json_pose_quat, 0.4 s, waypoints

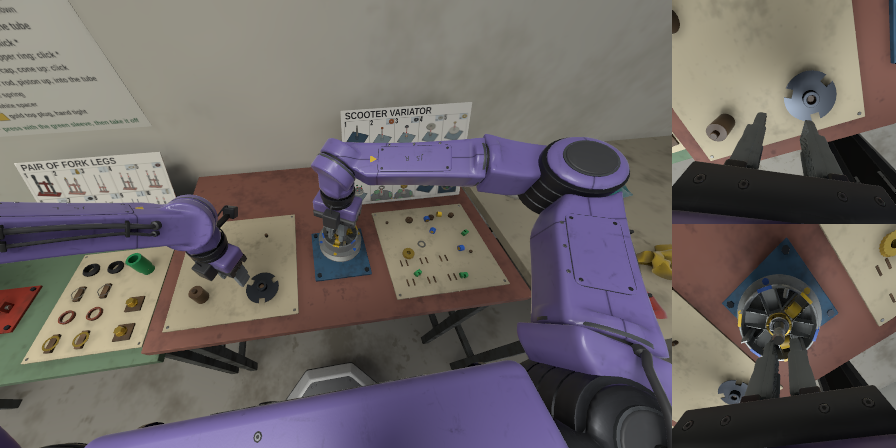R 450 -64 135, 0 0 -100, -50 -86 0, 16. L 390 190 101, 1 -1 -100, -51 -86 0, 42. Base. Head -9 53. Camera 124 -11 605, 60 -9 -80, -15 -99 0
{"right": {"position": [0.450, -0.064, 0.135], "rotation": [0.001, 0.965, -0.261, -0.001], "gripper": 0.016}, "left": {"position": [0.390, 0.190, 0.101], "rotation": [0.001, 0.965, -0.262, 0.008], "gripper": 0.042}, "base": [0.000, 0.000, 0.000], "head": [-0.150, 0.919]}

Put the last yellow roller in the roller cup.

{"right": {"position": [0.462, -0.104, 0.176], "rotation": [0.001, 0.967, -0.254, -0.001], "gripper": 0.028}, "left": {"rotation": [0.000, 0.965, -0.261, 0.007]}, "base": [-0.001, 0.000, 0.001]}
